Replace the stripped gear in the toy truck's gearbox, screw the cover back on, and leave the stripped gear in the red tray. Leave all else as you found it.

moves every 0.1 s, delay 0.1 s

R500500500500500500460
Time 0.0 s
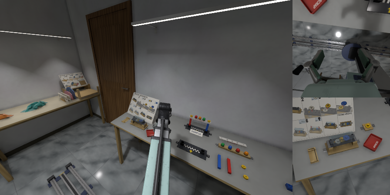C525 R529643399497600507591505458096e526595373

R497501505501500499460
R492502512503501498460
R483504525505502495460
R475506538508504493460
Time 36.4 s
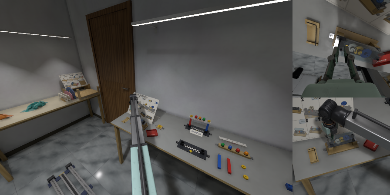C525 R467669500500600500595500468013e471614475

R500500500500567500500
R500500500500567500500
R500500500500568500500
R500500500500568500500
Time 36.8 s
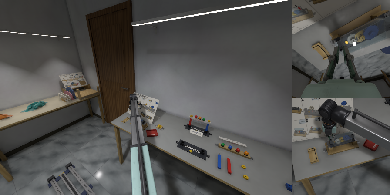C525 R467669500500600500542500409013e471614475

R500500500500568500500
R500500500500567500500
R500500500500567500500
R500500500500567500500
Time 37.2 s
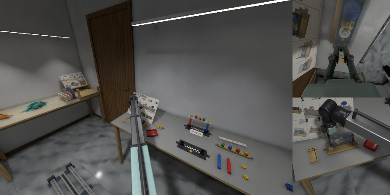C525 R468669500500600500461500408013e471614475

R500500500500568500500
R500500500500568500500
R500500500500568500500
R500500500500567500500
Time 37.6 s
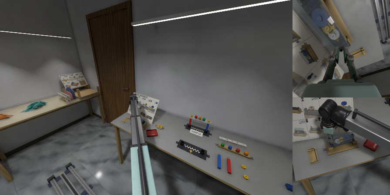C525 R467669500500600500403500476013e471614475

R500500500500567500500
R500500500500567500500
R500500500500568500500
R500500500500568500500
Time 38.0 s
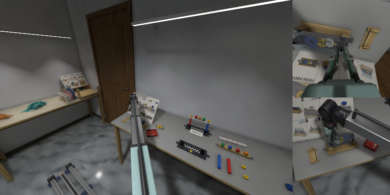C525 R467669500500600500411500546013e471614475

R500500500500568500500
R500500500501567500500
R500500500501567500500
R500500500500567500500
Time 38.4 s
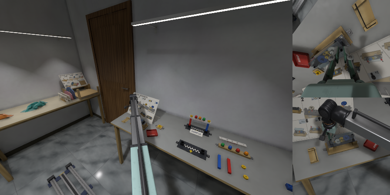C525 R467669500500600500475500597013e471614475

R500500500500568501500
R500500500500568500500
R500500500500568500500
R500500500500563500500
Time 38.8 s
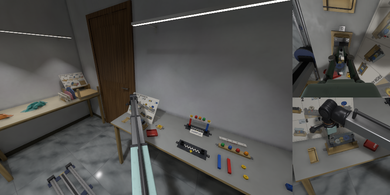C525 R468669500500600500554500584013e471614475

R500500500500544500500
R500500500500519500487
R500500500500484500500
R500500500500456500500
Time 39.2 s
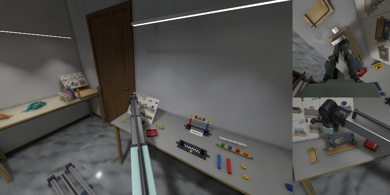C525 R467669500500600500591500541013e471614475

R500500500500439500500
R500500500500434500500
R500500500500433500500
R500500500500433500500
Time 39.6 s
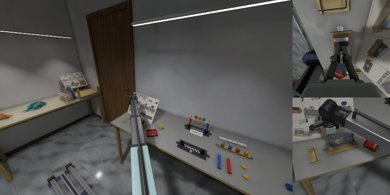C525 R468669500500600500542500591005e471614475

R500500500500432500500
R500500500500432500500
R500500500500432500500
R500500500500433500500
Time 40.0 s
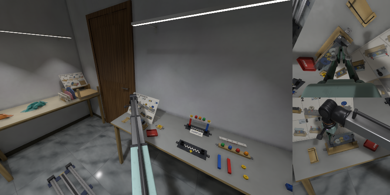C525 R468669500500600500471500596005e471614475

R500500500500433500500
R500500500500433500500
R500500500500432500500
R500500500500432500500
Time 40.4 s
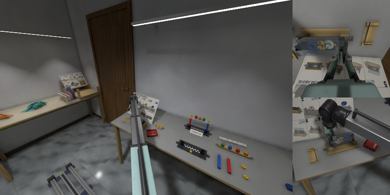C525 R468669500500600500410500543005e471614475

R500500500500432500500
R500500500500433500500
R500500500500433500500
R500500500500433499500
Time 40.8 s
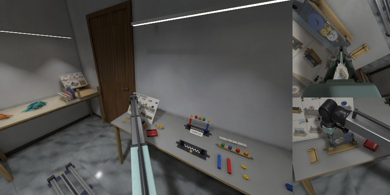C525 R467669500500600500407500463005e471614475

R500500500500432499500
R500500500500432500500
R500500500500433500500
R500500500500433500500
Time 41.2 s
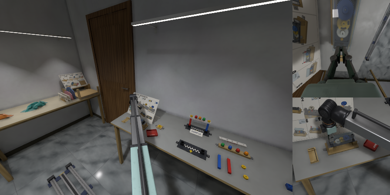C525 R467669500500600500475500403005e471614476

R500500500500433500500
R500500500500432500500
R500500500500432500500
R500500500500432500500
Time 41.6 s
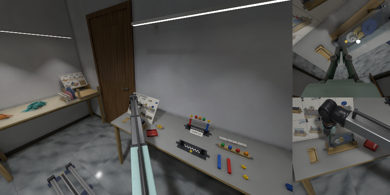C525 R467669500500600500554500416005e471614475

R500500500500433500500
R500500500500437500500
R500500500500456500500
R500500500500477500500
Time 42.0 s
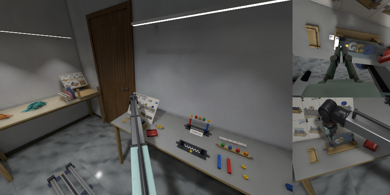C525 R467669500500600500596500472005e471614475

hold
hold
hold
R500500500500500500510
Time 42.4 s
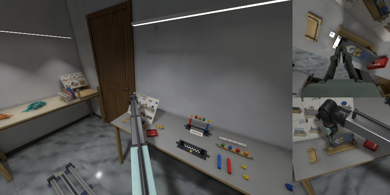C525 R467669500500600500600500492005e471614475

R500500500500500500507
hold
hold
R500500500500502500500
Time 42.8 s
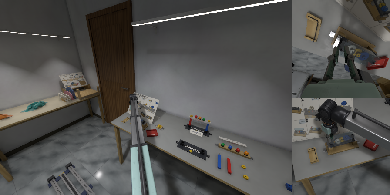C525 R467669500500600500600500492013e471614475

R500498500500508500500
R500496500500517500500
R500491500500533500500
R501488500500548500500
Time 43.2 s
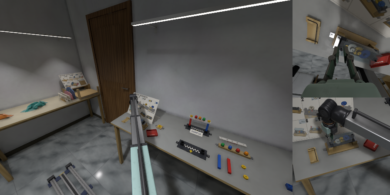C525 R467668500500600500598500479013e471614475

R502487499500559500500
R504489497500564500500
R507493495500566500500
R509496494500566500500
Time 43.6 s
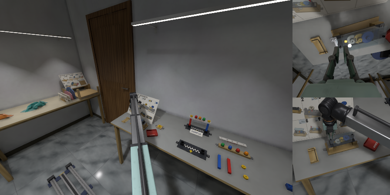C525 R469663499500600500552500414013e472610475

R511498493500566500500
R512499492500566500500
R512500492500567500500
R512500492500567500500
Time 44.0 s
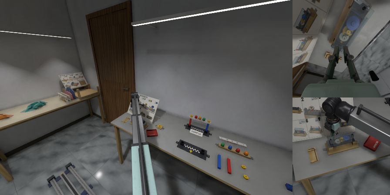C525 R473663496500600500473500404013e476609472

R512500492500566500500
R513500492500566500500
R513500492500566500500
R513500492500567500500
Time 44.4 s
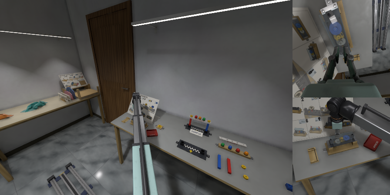C525 R477663493500600500412500453013e480609469

R512500492500567500500
R512500492500566500500
R512500492500566500500
R513500492500566500500
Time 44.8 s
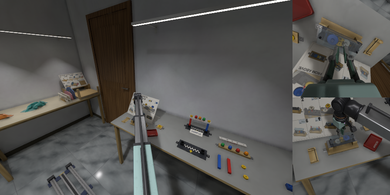C525 R481663491500600500405500532013e484609466

R513500492500566500500
R513500492500566500500
R513500492500567500500
R513500491500567500500
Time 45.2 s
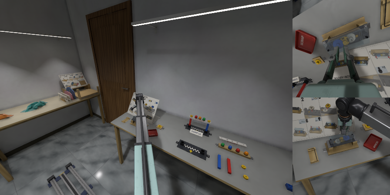C525 R485663488500600500450500586013e487609464

R512500491500567500500
R512500492500566500500
R512500492500566500500
R513500492500566500500
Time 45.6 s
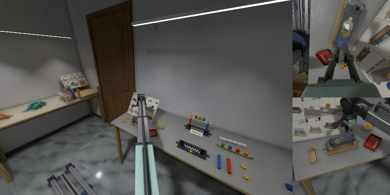C525 R490663485500600500529500596013e491609461

R512500492500564500500
R511500493500560500500
R509500494500548500500
R506500496500534500500
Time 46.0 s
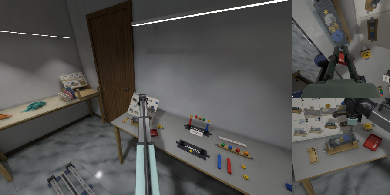C525 R494663482500600500587500549013e495609458

R503500498500519500500
R501500499
hold
hold
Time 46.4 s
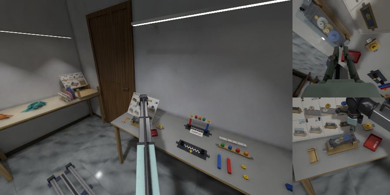C525 R495663481500600500596500527013e496609457

hold
R500506500
R500511500
R500515500
R500513500
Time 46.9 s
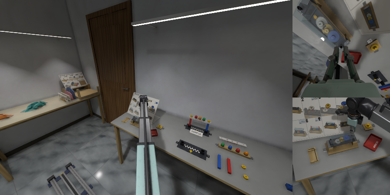C525 R495665481500600500596500528013e496611457

R500510500
R500507500
hold
hold
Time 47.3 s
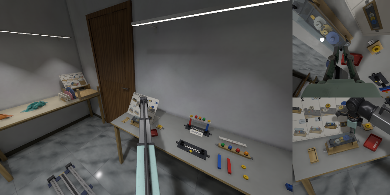C525 R495669481500600500596500528013e496615456

hold
R500500500500496500487
R500500500500477500500
R500500500500455500500
R500500500500440500500
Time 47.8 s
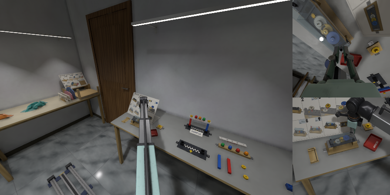C525 R495669481500600500594500535007e496615456

R500500500500434500500
R500500500500433500500
R500500500500433500500
R500500500500433500500
